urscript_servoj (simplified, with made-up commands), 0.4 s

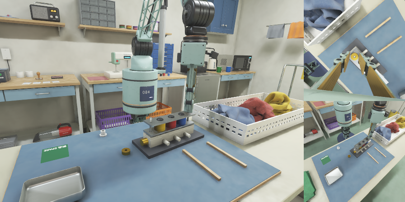R joints 10 39 109 0 31 126, 749 -130 148, 0 0 -100, 69 -72 0, 36. Torso joints 161. Base. Camera 1240 -587 354, -83 47 -29, 49 87 3
servoj([0.1795, 0.6852, 1.9065, 0.0038, 0.5497, 2.1920])
rq_move(202)
set_torso([0.161])
set_base([0.000, 0.000, 0.0000])

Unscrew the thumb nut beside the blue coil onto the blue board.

servoj([0.1794, 0.6850, 1.9068, 0.0038, 0.5493, 2.5881])
rq_move(219)
